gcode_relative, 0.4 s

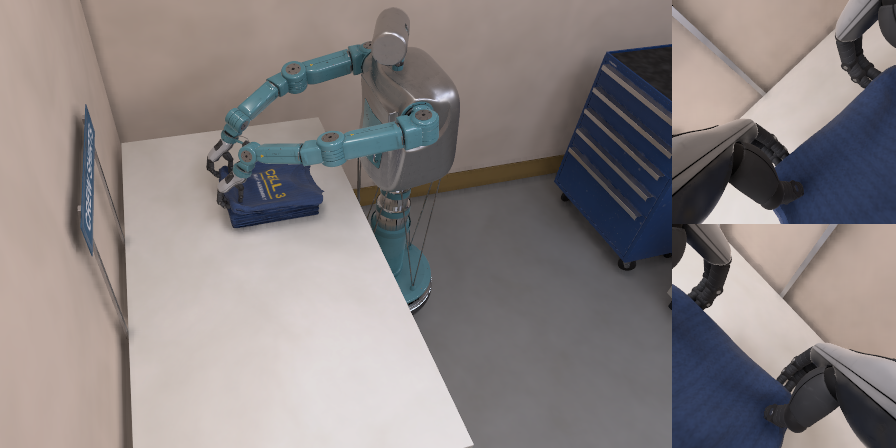R 676 -114 901, -15 0 -99, 99 2 -15, 31, tips 16 24 124, 21 71 126, 4 69 125. L 671 62 901, -15 0 -99, -99 -2 15, 29, tips 15 -24 124, 21 -66 126, 4 -69 125. Base. Camera 839 1577 2258, -25 -67 -70, -95 31 4

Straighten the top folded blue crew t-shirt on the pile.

T1 G91 G1 X6.2 Y-0.3 Z-0.4 A0.0 B-1.4 C0.0 S41.0
T1 M100 (thumb) 0.5 0.9 0.1
T1 M100 (index) -0.1 -1.0 0.2
T1 M100 (middle) -0.3 1.6 0.2
T2 G91 G1 X6.4 Y0.0 Z-0.3 A0.1 B-1.5 C0.0 S40.6
T2 M100 (thumb) -0.2 -1.4 0.0
T2 M100 (index) 0.9 -1.8 0.4
